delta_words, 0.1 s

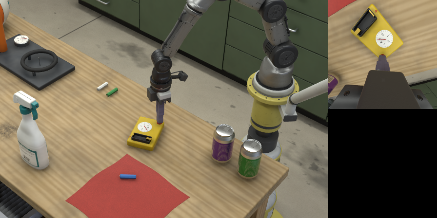R 16 1191 1324, 0 100 0, -40 0 92, 0. Camera 1235, 2 65 76, 100 -2 0

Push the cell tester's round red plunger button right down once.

R down 3
